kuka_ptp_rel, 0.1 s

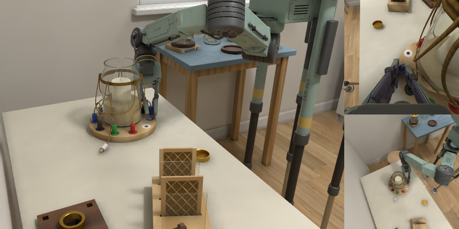R joints -42 116 101 124 91 107 27, 639 42 48, 14 68 -72, 97 -22 -2, 12. Torso joints 583. Base. Camera 965 988 522, -35 -83 -44, -93 38 2

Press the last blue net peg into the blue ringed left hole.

PTP_REL {A1 -0.03, A2 -0.01, A3 0.06, A4 -0.14, A5 0.10, A6 -0.05, A7 0.17}
GRIP(6.7)
